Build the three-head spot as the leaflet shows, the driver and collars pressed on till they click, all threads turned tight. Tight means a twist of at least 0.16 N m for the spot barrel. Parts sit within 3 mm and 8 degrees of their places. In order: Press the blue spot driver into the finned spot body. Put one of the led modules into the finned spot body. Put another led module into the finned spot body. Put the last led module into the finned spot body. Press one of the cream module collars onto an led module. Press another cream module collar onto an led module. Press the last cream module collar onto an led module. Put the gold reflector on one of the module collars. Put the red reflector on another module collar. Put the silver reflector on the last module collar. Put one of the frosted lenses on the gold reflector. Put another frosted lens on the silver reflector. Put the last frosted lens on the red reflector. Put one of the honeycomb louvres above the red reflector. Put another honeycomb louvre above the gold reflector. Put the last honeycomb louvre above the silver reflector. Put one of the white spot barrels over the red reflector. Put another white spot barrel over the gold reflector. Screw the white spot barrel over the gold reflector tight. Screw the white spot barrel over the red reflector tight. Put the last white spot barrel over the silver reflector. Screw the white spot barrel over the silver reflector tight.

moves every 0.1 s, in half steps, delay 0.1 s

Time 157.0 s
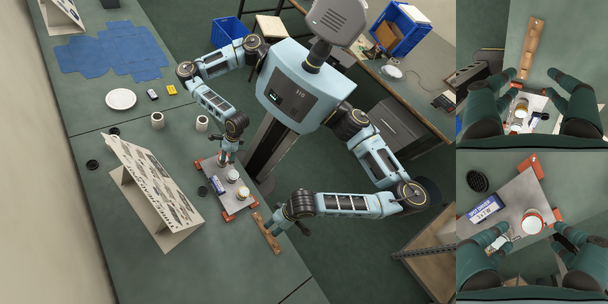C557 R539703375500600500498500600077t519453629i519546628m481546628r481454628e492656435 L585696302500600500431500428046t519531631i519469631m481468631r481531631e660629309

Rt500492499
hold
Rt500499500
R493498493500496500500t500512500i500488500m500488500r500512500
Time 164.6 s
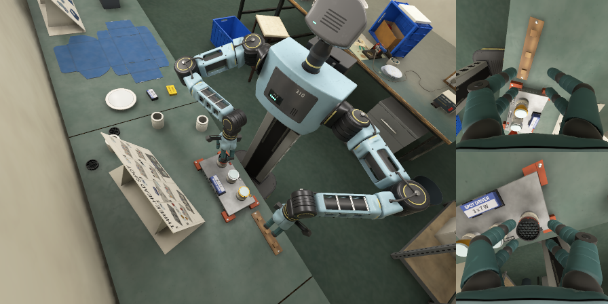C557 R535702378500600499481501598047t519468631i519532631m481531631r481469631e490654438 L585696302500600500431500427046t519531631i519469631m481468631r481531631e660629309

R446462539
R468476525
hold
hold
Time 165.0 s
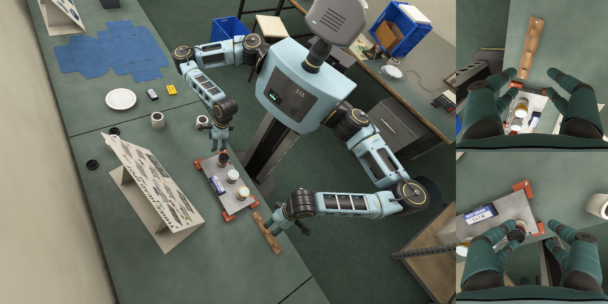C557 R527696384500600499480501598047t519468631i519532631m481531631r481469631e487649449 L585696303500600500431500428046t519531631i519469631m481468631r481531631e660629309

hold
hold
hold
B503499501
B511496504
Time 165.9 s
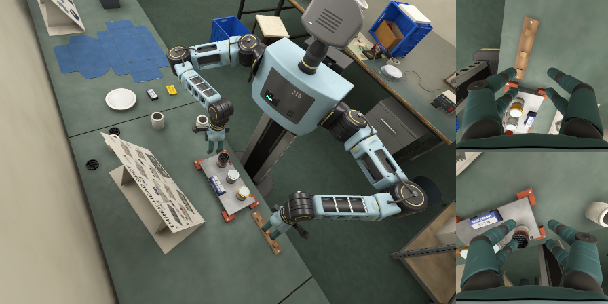C557 R521696379500600499478500598047t519468631i519532631m481531631r481469631e479649443 L581696299500600500433500426046t519531631i519469631m481468631r481531631e655629306

B554482521
B554482521
B552483521
B547485518
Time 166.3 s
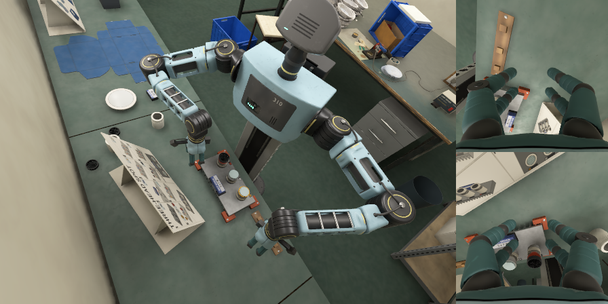C557 R503696363500600500473500596047t519468631i519532631m481531631r481469631e458649425 L567696286500600500437500422046t519531631i519469631m481468631r481531631e642629299

R503498503 B538488515
B528491511
B516495507
hold
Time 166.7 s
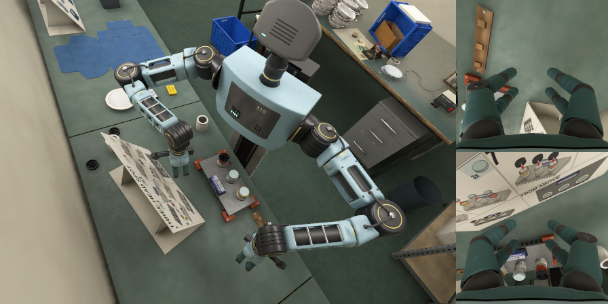C557 R490696350500600500468500595047t519468631i519532631m481531631r481469631e443648410 L558696276500600500441500420046t519531631i519469631m481468631r481531631e633629292

hold
hold
hold
hold
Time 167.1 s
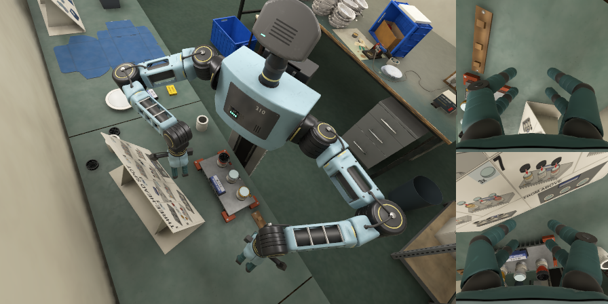C557 R490696350500600499468500595047t519468631i519532631m481531631r481469631e442648409 L559696276500600500441500419046t519531631i519469631m481468631r481531631e632629292

hold
hold
hold
hold
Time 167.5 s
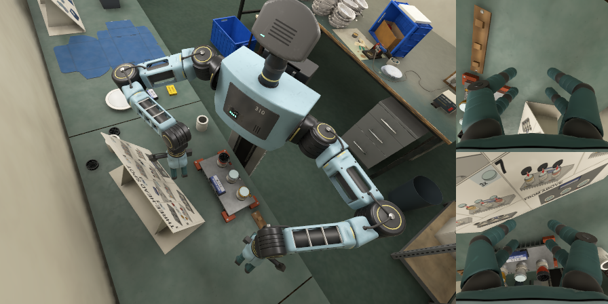C557 R490696349500600500468500595047t519468631i519532631m481531631r481469631e442649408 L558696275500600500441500419046t519531631i519469631m481468631r481531631e632629292

Re495478496
Re490452493
Re487428490
Re487420492
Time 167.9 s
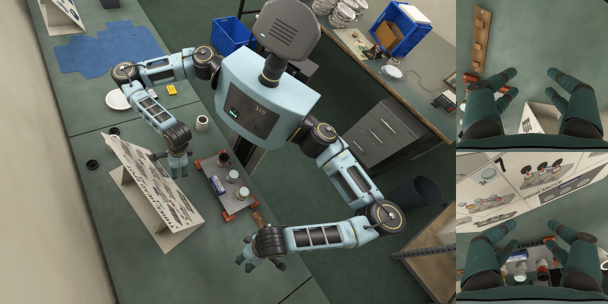C557 R490696349500600500468500595047t519468631i519532631m481531631r481469631e441646408 L558696276500600500441500419046t519531631i519469631m481468631r481531631e632629292

Re491420492
Re496420488
Re502436489
hold
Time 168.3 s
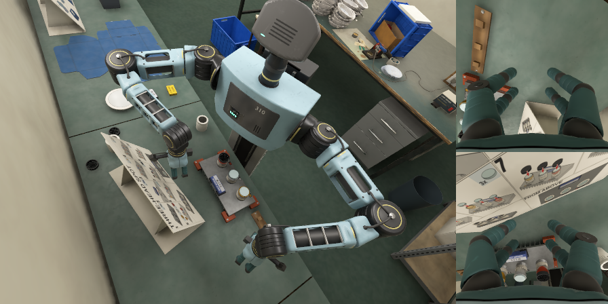C557 R490696349500600499468500595047t519468631i519532631m481531631r481469631e440632406 L558696276500600500441500419046t519531631i519469631m481468631r481531631e632629292

hold
hold
hold
R492470506500510500500
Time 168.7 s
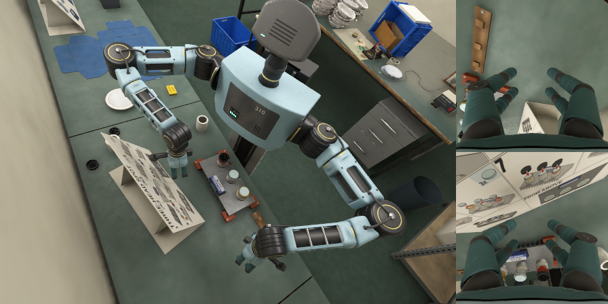C557 R490696349500600500468500595047t519468631i519532631m481531631r481469631e440628406 L558696276500600500441500419046t519531631i519469631m481468631r481531631e632629292

R479440508500524500500
R451404514500554500500
R424388522500582500500
R399384525500606500500
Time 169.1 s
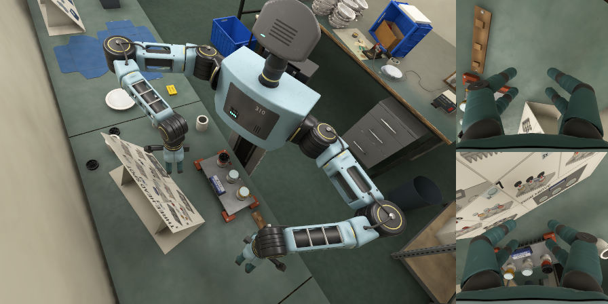C557 R485686350500600499486501599047t519468631i519532631m481531631r481469631e439625410 L558696276500600500441500419046t519531631i519469631m481468631r481531631e632629292

R386388525500618500500
R379396518502624499500e501468569
R374402512502626499500
R371412504502626499500
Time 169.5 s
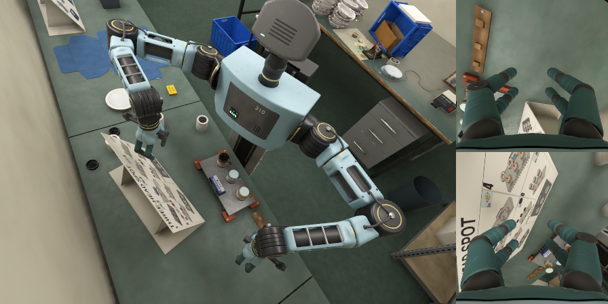C557 R466667354500600499550501587047t519468631i519532631m481531631r481469631e438619424 L558696276500600500441500419046t519531631i519469631m481468631r481531631e632629292

R369424498503626500500
R368444491501626502500
R368462486501626502500
R368488486501626502500
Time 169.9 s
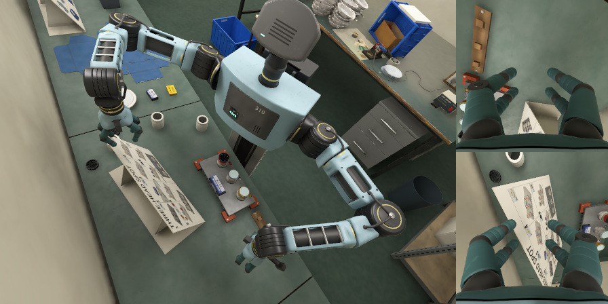C557 R445655353501600500595499532047t519468631i519532631m481531631r481469631e439616428 L558696276500600500441500419046t519531631i519469631m481468631r481531631e632629292

R367514489501626502500e500496480
R369554498501618502500
R373588510500608503500
R388620524500586503500
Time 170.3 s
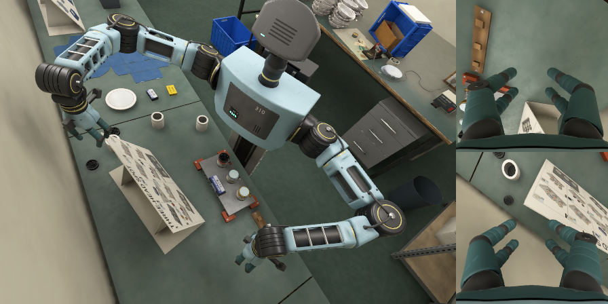C557 R423658351502600500593499463047t519468631i519532631m481531631r481469631e439616425 L558696276500600500441500419046t519531631i519469631m481468631r481531631e632629292

R404640535501566504500
R424652542500546503500
R436658545501532502500
R451662544500522503500
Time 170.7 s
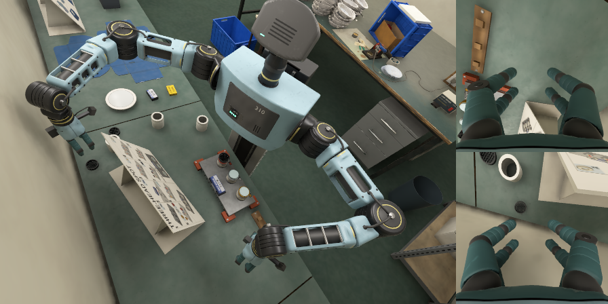C557 R408678355501600500574499433047t519468631i519532631m481531631r481469631e438622426 L558696276500600500441500419046t519531631i519469631m481468631r481531631e632629292

R460664540500514503500
R471654534500510503500
R479638526
R489610518e501532474
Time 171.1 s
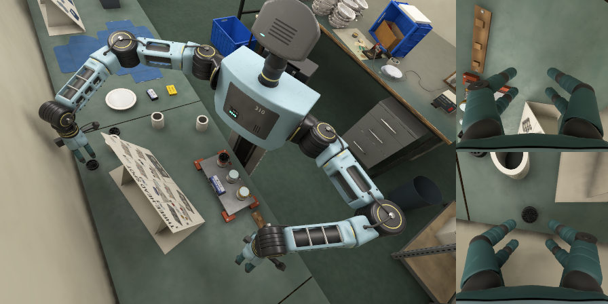C557 R401704362501600500567499425047t519468631i519532631m481531631r481469631e437631426 L558696276500600500441500419046t519531631i519469631m481468631r481531631e632629292

R496580511e502524479
R499546506
R502522503
hold
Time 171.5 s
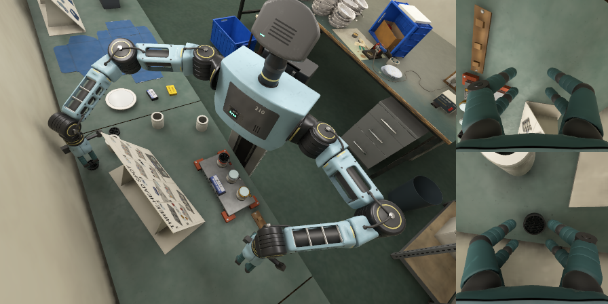C557 R399720364501600500566500425047t519468631i519532631m481531631r481469631e438636423 L558696276500600500441500419046t519531631i519469631m481468631r481531631e632629292

hold
R501498502
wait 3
R503498500
hold
hold
R506520495
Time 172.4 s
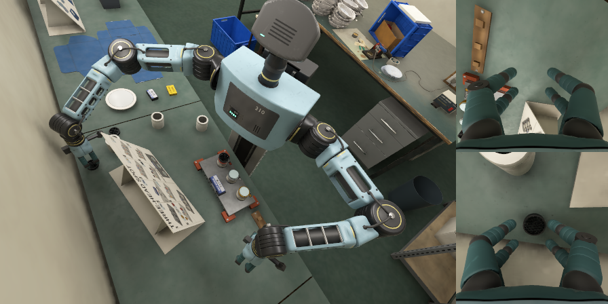C557 R399721364500600500566500425047t519468631i519532631m481531631r481469631e438636423 L558696276500600500441500419046t519531631i519469631m481468631r481531631e632629292

R507540492
R507552492
R505546496
R503530500
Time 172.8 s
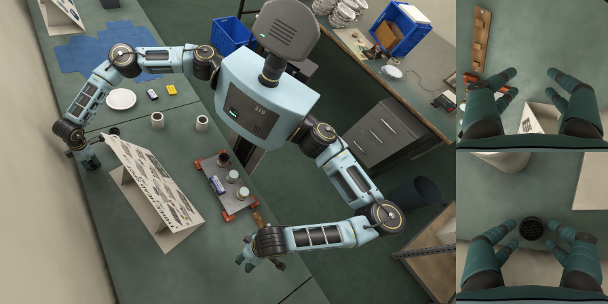C557 R400727363501600500566500425047t519468631i519532631m481531631r481469631e438638421 L558696276500600500441500419046t519531631i519469631m481468631r481531631e632629292

hold
R501504502
hold
hold
hold
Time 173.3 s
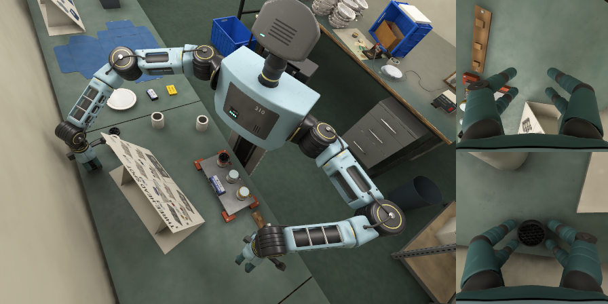C557 R400730363500600500566500425047t519468631i519532631m481531631r481469631e438640419 L558696276500600500441500419046t519531631i519469631m481468631r481531631e632629292

Rt499512500i500489500m500489500r500512500
hold
Rt500512500i500489500m500488500r500512500
Rt500502499i500498499m500497499r500503499
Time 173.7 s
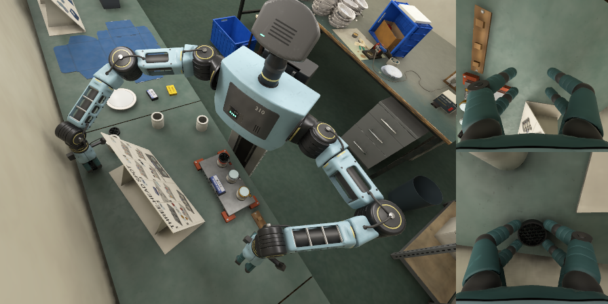C557 R400730362500600500566500425031t518477631i519524631m481524631r481476631e438640419 L558696276500600500441500419046t519531631i519469631m481468631r481531631e632629292

Rt500505498i500492498m500491497r500508497
Rt500509496i500485495m500484494r500514494
R501482502r500515495
R503454500
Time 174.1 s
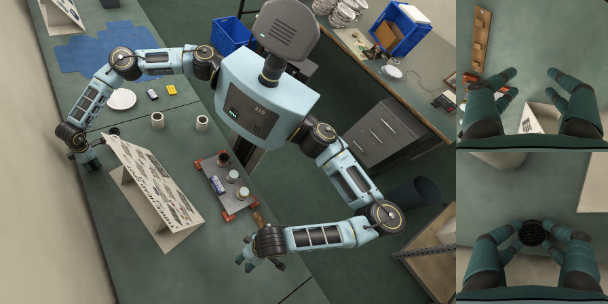C557 R400730362500600500566500425029t519478631i519524631m481523631r481477631e438640419 L558696276500600500441500419046t519531631i519469631m481468631r481531631e632629292

R505412496498496501500
R510376490498490501500
R517350480500482500500
R527340470500472500500
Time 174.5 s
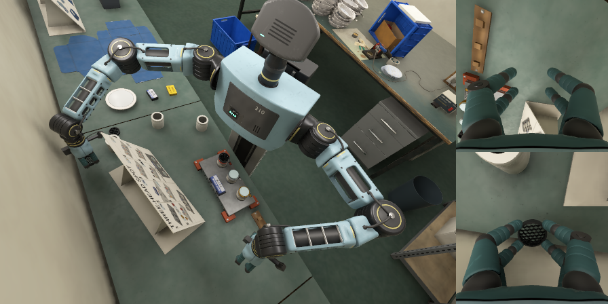C557 R401716361499600499568500427029t519478630i519523630m481523630r481478630e438636423 L558696276500600500441500419046t519531631i519469631m481468631r481531631e632629292

R536336461502464499500
R547340455502456499500e502448489
R555344449502450499500e502446473
R567348445500444500500e504444465
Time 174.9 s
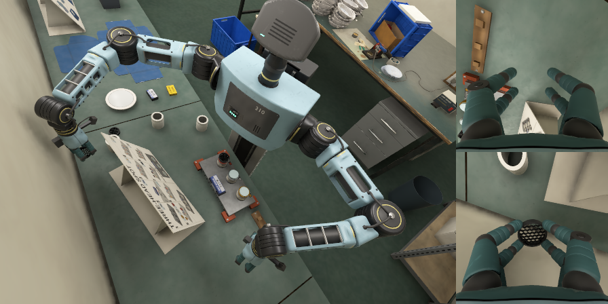C557 R406689355500600499582500443029t519478630i519523630m481523630r481478630e437627425 L558696276500600500441500419046t519531631i519469631m481468631r481531631e632629292

R578356444500438500500
R594366445500432500500
R613384448502428499500
R631402452502424499500
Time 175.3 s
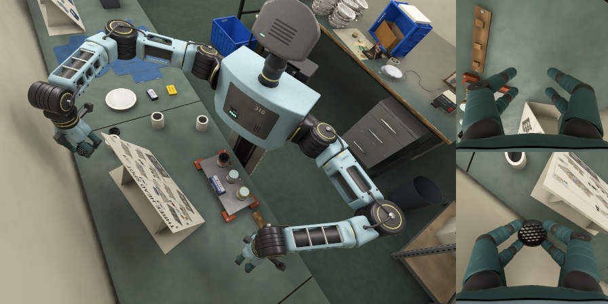C557 R417668346499600499595501470029t519478630i519523630m481523630r481478630e438618421 L558696276500600500441500419046t519531631i519469631m481468631r481531631e632629292

R646428458502422499500
R658454464502420499500
R666484471502422499500
R669510476500424497500
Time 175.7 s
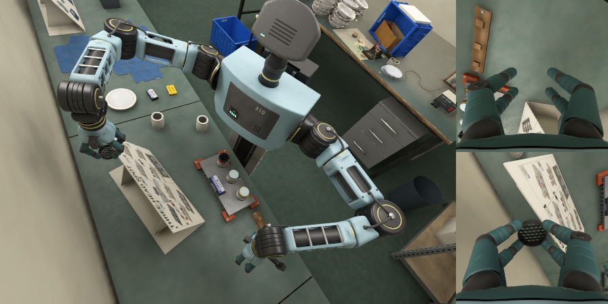C557 R443654338499600500598501519029t519478630i519523630m481523630r481478630e440613414 L558696276500600500441500419046t519531631i519469631m481468631r481531631e632629292

R668532482500426497500e513496448
R666550486500428497500
R664562485500430497500
R661570485500432497500
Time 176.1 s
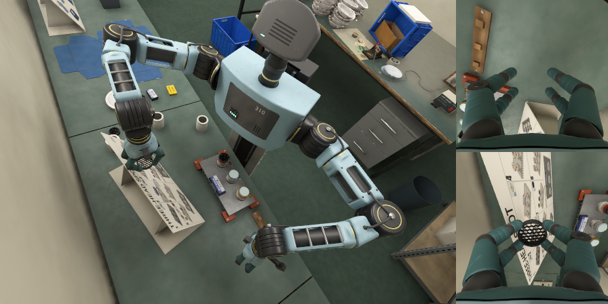C557 R470659334499600500582501557029t519478630i519523630m481523630r481478630e442612406 L558696276500600500441500419046t519531631i519469631m481468631r481531631e632629292

R657574483500434497500
R655578484500434497500
R654580482499434496500
R653582478498434497500
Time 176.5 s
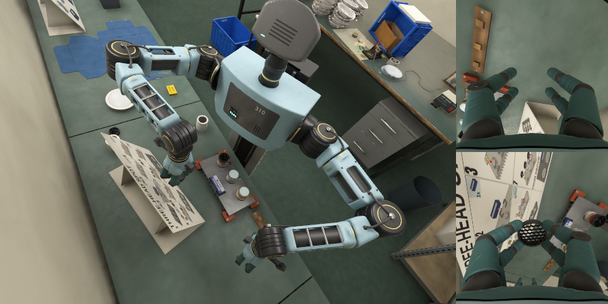C557 R496671331499600501555500584029t519478630i519523630m481523630r481478630e447615392 L558696276500600500441500419046t519531631i519469631m481468631r481531631e632629292

R652584476498434497500
R649588476499436498500
R636588478499442498500
R617588480499450498500
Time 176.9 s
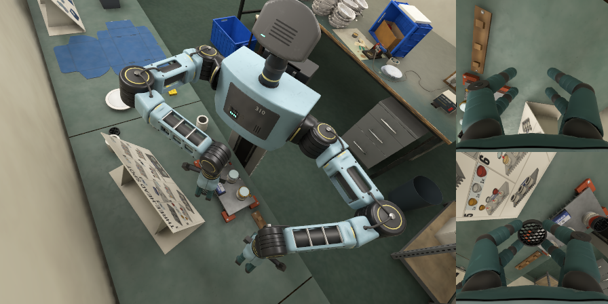C557 R521685326499600501520500598029t519478630i519523630m481523630r481478630e459621374 L558696276500600500441500419046t519531631i519469631m481468631r481531631e632629292

R588580484498462497500
R556570491498476497500
R530550497498488497500
R514530502t499507498i501485495m501485495r501513496
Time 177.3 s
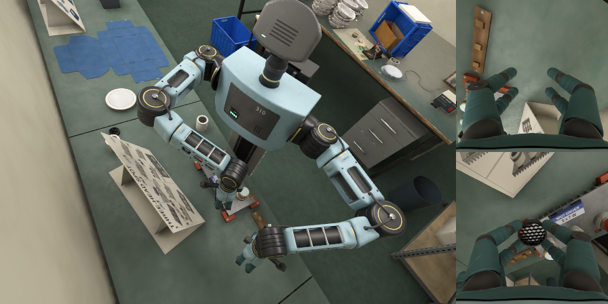C557 R535699323500600500499500600029t519478630i519523630m481523630r481478630e471628364 L558696275500600500441500419046t519531631i519469631m481468631r481531631e632629292

R504512502
hold
hold
hold
hold
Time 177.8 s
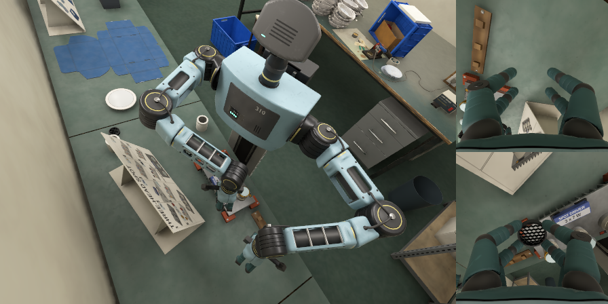C557 R536701323500600500498500600029t518478630i519523630m481523630r481478630e473630364 L558696276500600500441500419046t519531631i519469631m481468631r481531631e632629292

hold
R498500504
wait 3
B499500500
B491504500
B477509500
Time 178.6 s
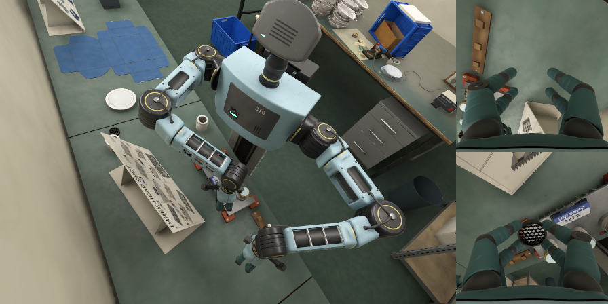C557 R535701323500600500498500600029t518478630i519523630m481523630r481478630e472630364 L558696276500600500441500419046t519531631i519469631m481468631r481531631e632629292

B462515500
B453519501
B451521501
B456519501
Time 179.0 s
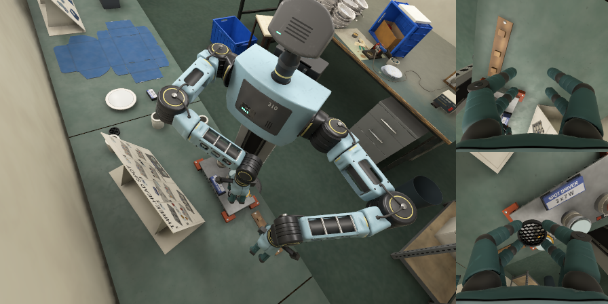C557 R547701330501600500498500600029t518478630i519523630m481523630r481478630e485630371 L570696283500600500441500419046t519531631i519469631m481468631r481531631e645629299

R493502498 B467513500
B483506500
hold
hold
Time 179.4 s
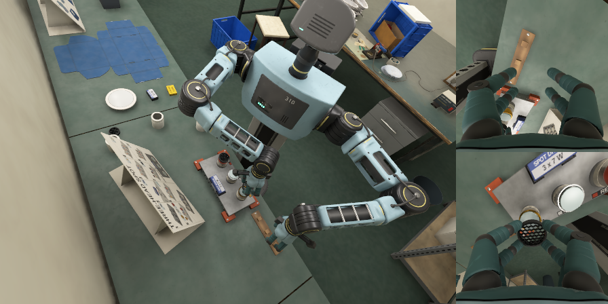C557 R562701339500600499498501600029t518478630i519523630m481523630r481478630e497630379 L585696291500600500441500419046t519531631i519469631m481468631r481531631e657629307

hold
hold
hold
hold
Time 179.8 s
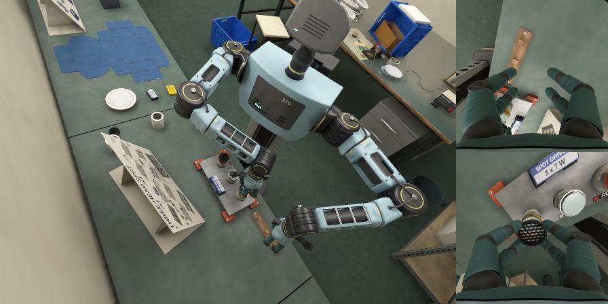C557 R560701338500600500498500600029t518478630i519523630m481523630r481478630e497630379 L583696290500600500441500419046t519531631i519469631m481468631r481531631e657629307

hold
hold
hold
hold
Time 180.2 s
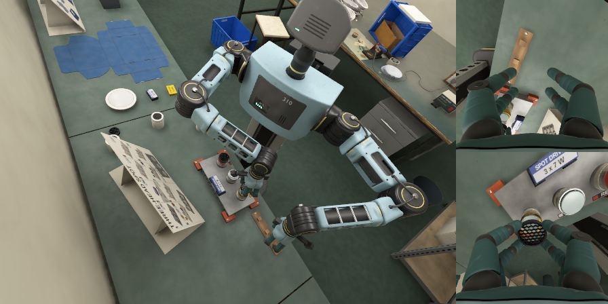C557 R560701338500600500498500600029t518478630i519523630m481523630r481478630e497630379 L583696291500600500441500419046t519531631i519469631m481468631r481531631e657629307

hold
R501522502
R500542500
R500552500
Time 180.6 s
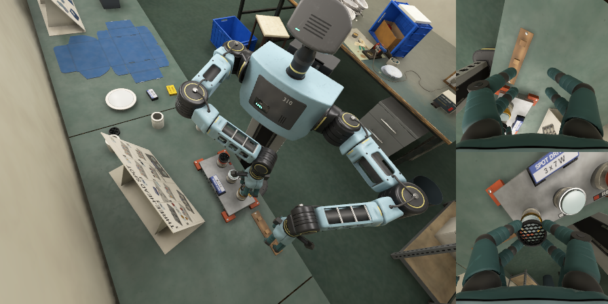C557 R561703338500600500498500600029t518478630i519523630m481523630r481478630e497631379 L584696291500600500441500419046t519531631i519469631m481468631r481531631e657629307

R500542500
R501526502498500501500
hold
hold
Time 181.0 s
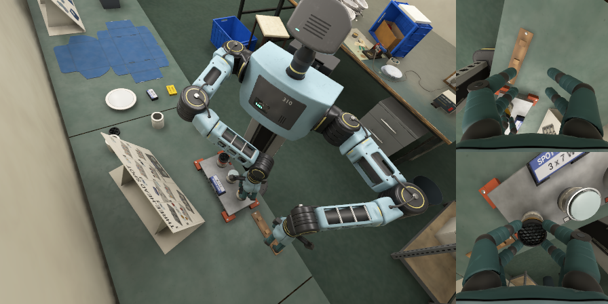C557 R561710337500600500498500600029t518478630i519523630m481523630r481478630e499634378 L584696291500600500441500419046t519531631i519469631m481468631r481531631e657629307

R500500503500500500500
R500500503
hold
Rt500504499i500493498m500492498r500507498
Rt500501500i500501500m500501500r500499500
Rt500498500i500502500m500502500r500498500
Rt500496500i500504500m500504500r500496500
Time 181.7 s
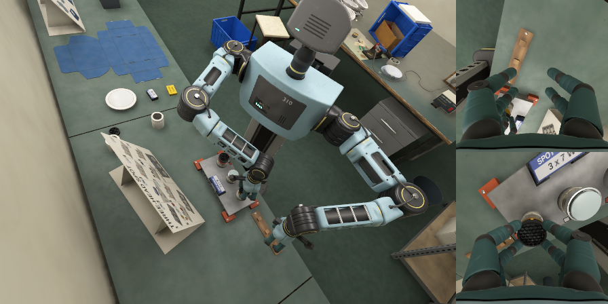C557 R561710338500600500498500600029t518477630i519523630m481523630r481477630e499634378 L584696291500600500441500419046t519531631i519469631m481468631r481531631e657629307

Rt500493500i500507500m500507500r500493500
Rt500492500i500508500m500508500r500493500
Rt500495501i500505501m500505501
Rr500498501
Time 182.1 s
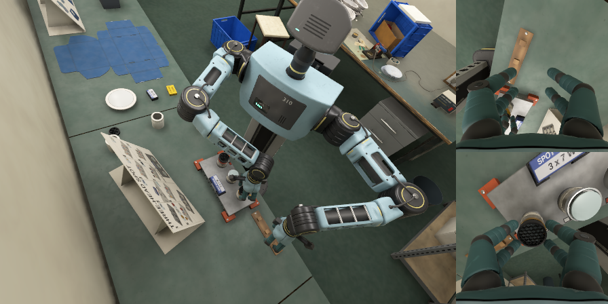C557 R561710338500600500498500600040t519472631i519528630m481528630r481472630e499635378 L584696291500600500441500419046t519531631i519469631m481468631r481531631e657629307

R495486506
R486462511500502500500
R459450523500506500500
R423454537500510500500
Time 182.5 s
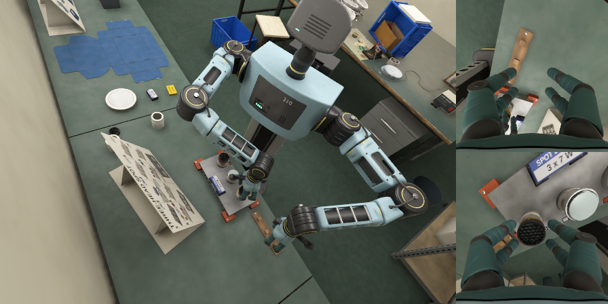C557 R560708338500600500498500600047t519468632i519532631m481532631r481469631e498633379 L584696291500600500441500419046t519531631i519469631m481468631r481531631e657629307

R392468553500514500500
R375482563500516500500
R370490567501516502500
R370494567501516502500
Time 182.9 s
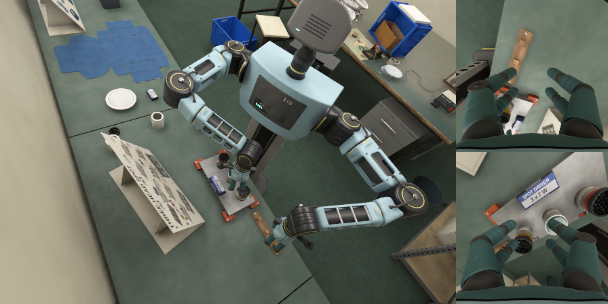C557 R545702345500600499505501600047t519468632i519532631m481532631r481469631e484629388 L583696291500600500441500419046t519531631i519469631m481468631r481531631e657629307

R370494567501516502500
R370496567503516500500
R368496568503518500500
R368496568503518500500e454492629
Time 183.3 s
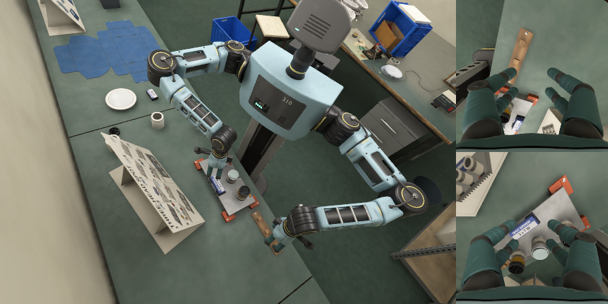C557 R524701356500600499514501599047t519468632i519532631m481532631r481469631e470627407 L584696291500600500441500419046t519531631i519469631m481468631r481531631e657629307

R368496568501516502500e465488631
R370496567501516502500
R370496567501516502500
R370496567501516502500
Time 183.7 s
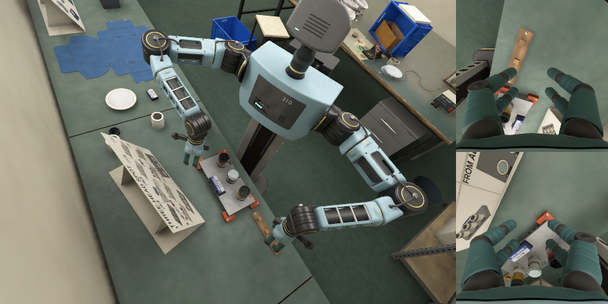C557 R502700367500600499524501597047t519468632i519532631m481532631r481469631e463625430 L583696291500600500441500419046t519531631i519469631m481468631r481531631e657629307

R367496566501516502500
R367496566501518502500
R367498566501518502500
R369498565501518502500
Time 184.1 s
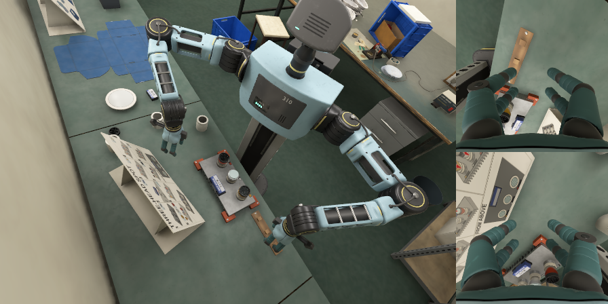C557 R481699377500600499533501594047t519468632i519532631m481532631r481469631e463627450 L583696291500600500441500419046t519531631i519469631m481468631r481531631e657628307

R369502565501520502500
R368504563501520502500
R367508562501522502500
R365512560501522502500
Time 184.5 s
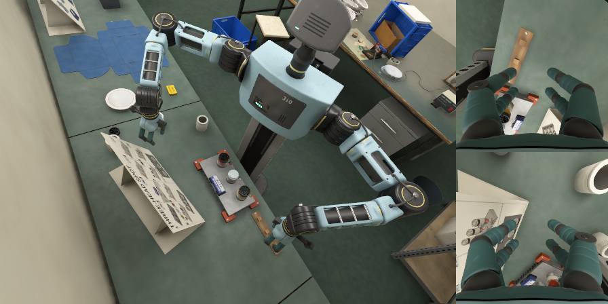C557 R459699388501600499543500590047t519468632i519532631m481532631r481469631e467628463 L583696291500600500441500419046t519531631i519469631m481468631r481531631e657628307

R367518559501524502500
R367524556501524502500
R369532555500526503500
R372542553501526504500
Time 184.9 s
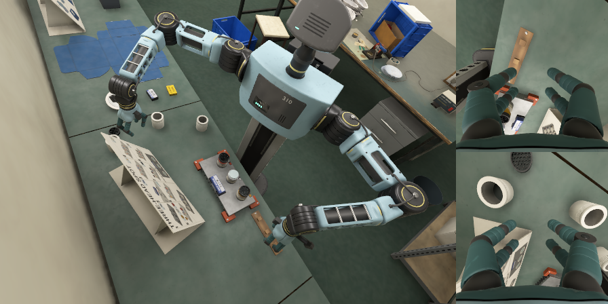C557 R437702397501600500555500584047t519468632i519532631m481532631r481469631e468629465 L583696291500600500441500419046t519531631i519469631m481468631r481531631e657628307

R383556547501524504500
R398572541502522503500e483512443
R424576532501516502500e484516442
R453570520500510503500e489514451
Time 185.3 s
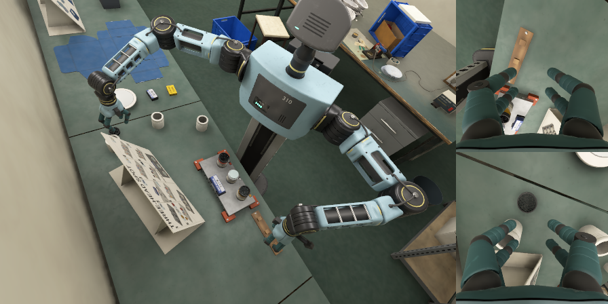C557 R417711405501600500566499575047t519468632i519532631m481532631r481469631e465631459 L583696291500600500441500419046t519531631i519469631m481468631r481531631e657628307

R476550511e493512468
R492528506501502504500e497506482
Re500504493
hold
